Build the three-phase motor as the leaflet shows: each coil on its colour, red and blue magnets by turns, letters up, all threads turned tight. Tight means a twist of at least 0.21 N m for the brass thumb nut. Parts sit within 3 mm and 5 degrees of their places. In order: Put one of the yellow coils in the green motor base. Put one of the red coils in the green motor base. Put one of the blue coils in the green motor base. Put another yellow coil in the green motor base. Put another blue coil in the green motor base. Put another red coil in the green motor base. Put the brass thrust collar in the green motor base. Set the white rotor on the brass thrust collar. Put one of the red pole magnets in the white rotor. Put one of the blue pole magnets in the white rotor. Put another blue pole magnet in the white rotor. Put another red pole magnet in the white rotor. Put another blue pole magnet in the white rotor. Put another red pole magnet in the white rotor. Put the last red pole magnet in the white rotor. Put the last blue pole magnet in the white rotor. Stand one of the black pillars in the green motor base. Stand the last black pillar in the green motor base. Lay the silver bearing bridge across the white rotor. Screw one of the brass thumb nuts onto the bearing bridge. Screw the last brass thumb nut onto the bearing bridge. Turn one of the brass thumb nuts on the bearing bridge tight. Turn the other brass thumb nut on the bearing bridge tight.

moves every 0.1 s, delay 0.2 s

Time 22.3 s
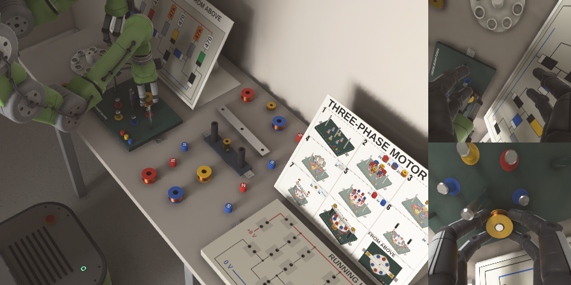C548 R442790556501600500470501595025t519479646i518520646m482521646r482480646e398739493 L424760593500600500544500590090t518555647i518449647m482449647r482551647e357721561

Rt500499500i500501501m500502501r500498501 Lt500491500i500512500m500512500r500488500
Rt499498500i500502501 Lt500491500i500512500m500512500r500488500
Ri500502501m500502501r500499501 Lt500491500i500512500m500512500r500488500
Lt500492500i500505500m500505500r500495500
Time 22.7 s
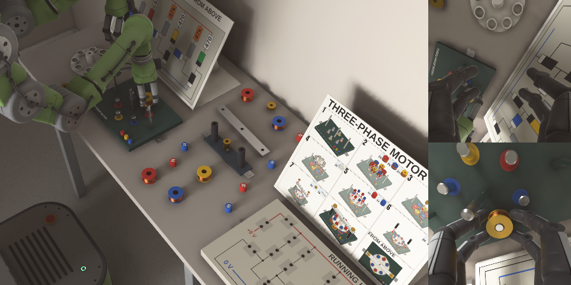C548 R442790556501600500470501595029t519477646i518523646m482523646r482477646e398739493 L424760593500600500544500590067t518546647i518463647m482463647r482537647e357721561

Lt500489500i500506500m500506500r500494500
Rr500499500 Lt500488500
Lt500497499i500506499m500506499r500494499
Lt500490497i500518495m500518495r500482495
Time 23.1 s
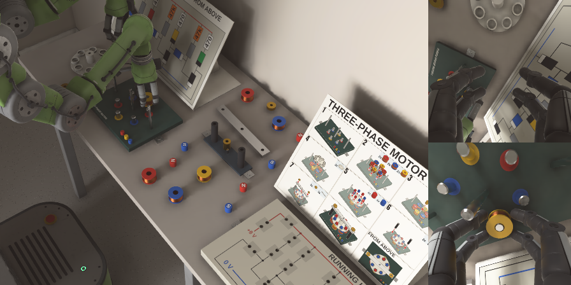C548 R442790556501600500470501595032t518476646i518524646m482524646r482476646e398739493 L424760593500600500544500590046t518534647i518472647m482472647r482528647e357721561

Lt500498500i500502500m500502500r500498500
Lt500490498i500509497m500509497r500491497
Lt500500501i500491502m500491502r500509502
Lt500501501
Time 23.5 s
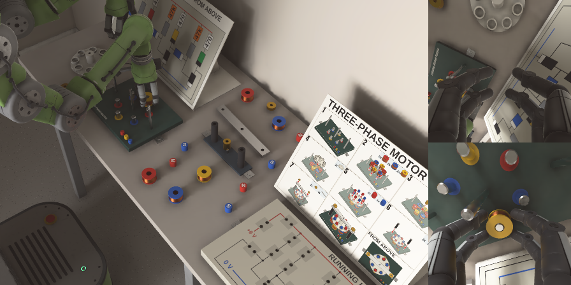C548 R442790556501600500470501595032t518476646i518524646m482524646r482475646e398739493 L424760593500600500544500590026t518525645i518483645m482483644r482517645e357721561

hold
R499494500
R500487499501500500500
R501473497 L500499497
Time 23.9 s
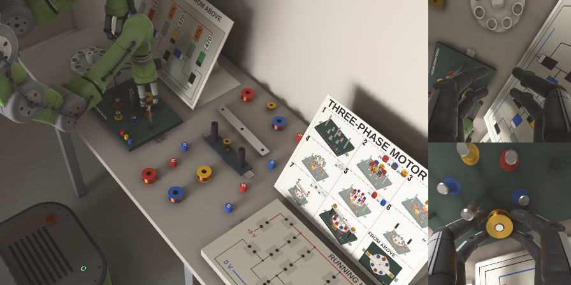C548 R442790556501600500470501595032t518476646i518524646m482524646r482475646e398739493 L424760593500600500544500590034t518525647i518475646m482475646r482525646e357721561

R503460492 L502499493
R509452482 L508499483
R516453469 L515499471
R523466453499500501500 L522499455
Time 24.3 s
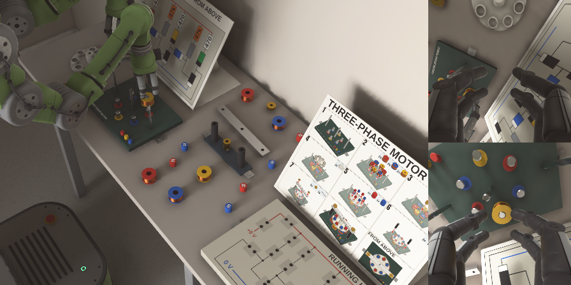C548 R443777554501600501470499595032t518476646i518524646m482524646r482475646e399738493 L425760592500600500544500590035t518526647i518474646m482474646r482526646e358721561

R528481439 L527499442
R530492430 L529499432
R530498426 L528499427
R528500424 L524502425
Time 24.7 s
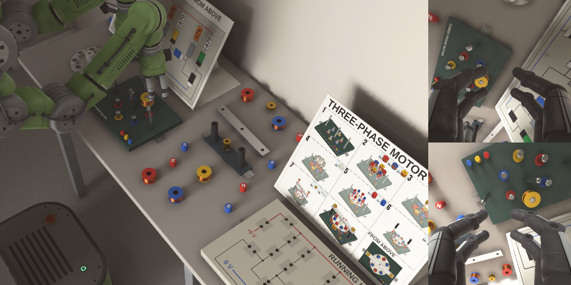C548 R452766537501600501470499595032t518476646i518524646m482524646r482475646e400732486 L433761576500600500544500590035t518526647i518474646m482474646r482526646e362721555

R525500423 L521506425
R522500423 L517513425
R519500422 L514521423
R516500421 L510527422
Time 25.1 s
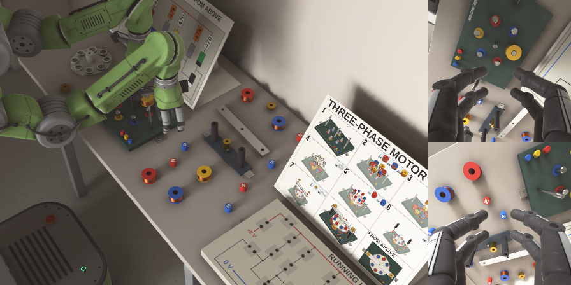C548 R465765502500600501470499595032t518476646i518524646m482524646r482475646e399730474 L445762541499600501544499590035t518526647i518474646m482474646r482526646e370721543

R514500421 L506529422
R512500420e500473483 L502530425e503502481
R509500420 L500531430e507495469
R505499424 L499527444e508490473
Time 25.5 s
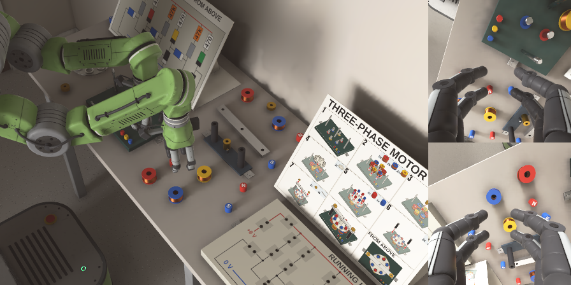C548 R472765470500600501470499595032t518476646i518524646m482524646r482475646e399729466 L449774508499600501544499590037t518527647i518474646m482474646r482526646e375721529

R503501428 L497525459
R501508440 L497518476
R500516454 L498510489
R499517473 L499504497
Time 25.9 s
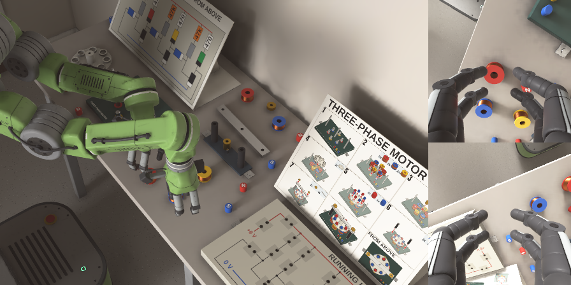C548 R474766439500600501470499595032t518476646i518524646m482524646r482475646e401721458 L449785487499600501544499590036t518526647i518474646m482474646r482526646e378718517

R498514486499500500500
R498508495
hold
hold
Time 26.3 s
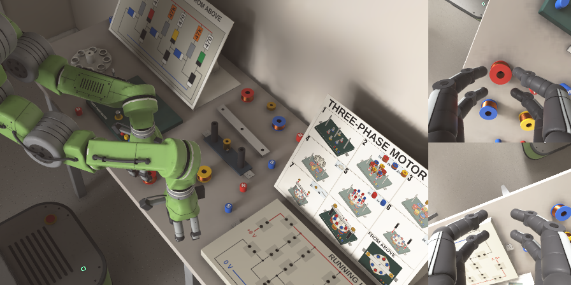C548 R474772428499600501470499595032t518476646i518524646m482524646r482475646e403723455 L449787485500600500544500590036t518526647i518474646m482474646r482526646e378717516

hold
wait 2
R498499501
hold
hold
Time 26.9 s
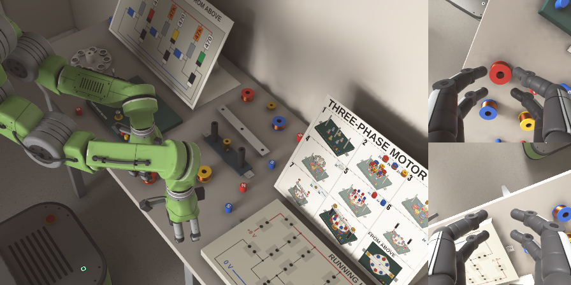C548 R474773428500600500470500595032t518476646i518524646m482524646r482475646e403724455 L449787485500600500544500590036t518526647i518474646m482474646r482526646e378718516

hold
L498503501
L498508501
L497512501
L498513501
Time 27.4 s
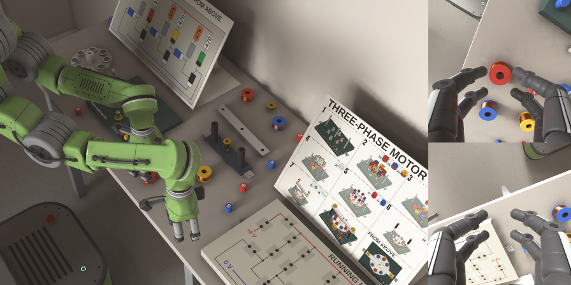C548 R474773429500600500470500595032t518476646i518524646m482524646r482475646e403724455 L449788485500600500544500590036t518526647i518474646m482474646r482526646e378718516

L499511501
L499508500
L498504500
hold
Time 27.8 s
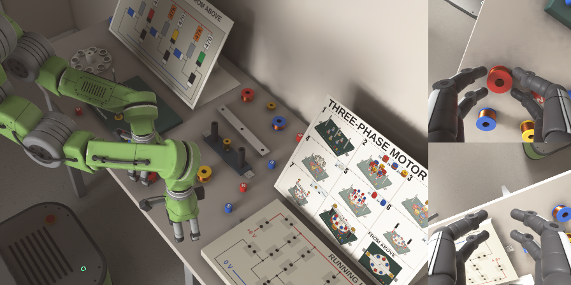C548 R474773429500600500470500595032t518476646i518524646m482524646r482475646e403724455 L449793485500600500544500590036t518526647i518474646m482474646r482526646e379717516

hold
hold
Lt500494500i500505500m500505500r500495500
hold
Lt500494500
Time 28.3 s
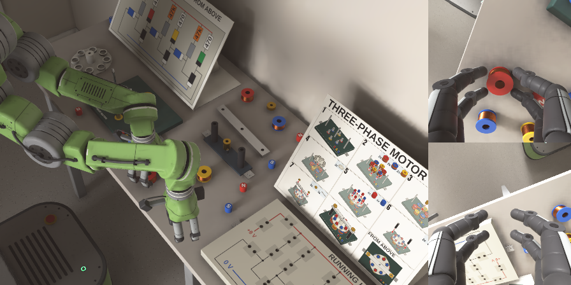C548 R474773429500600500470500595032t518476646i518524646m482524646r482475646e403724455 L448794485500600500544500590036t518526647i518474646m482474646r482526646e379717516

Lt500495500i500505500m500505500r500495500
Li500505500m500505500r500495500
Lt500498500i500501500m500501500r500499500
Lt500494497i500508497m500508497r500493497
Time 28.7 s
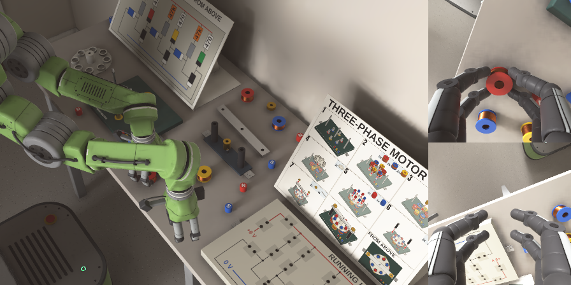C548 R474773429500600500470500595032t518476646i518524646m482524646r482475646e403724455 L449794485500600500544500590024t518519647i518479646m482479646r482521646e379717516

Lt500488495i500515494m500515494r500486494
Lt500486494i500519492m500519492r500482492
Lr500482493
L499496500t499491497i500513495m500515495r500486495
L499492500t499492497m500514495
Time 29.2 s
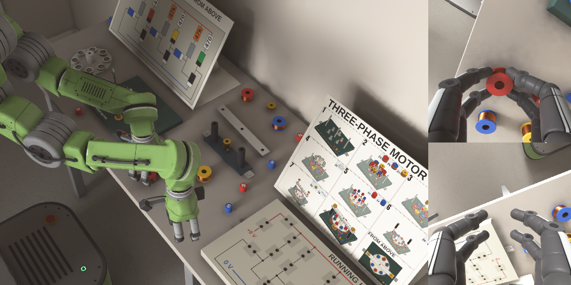C548 R474773429500600500470500595032t518476646i518524646m482524646r482475646e403724455 L448794485500600500544500590018t519516646i518482646m482482646r482518646e379718516

L498482505500501500500
L498469512500504500500
L497457525500509500500t499491497i500514495r500485495
L495451541500515500500t499489496i500516494m500517494r500483494
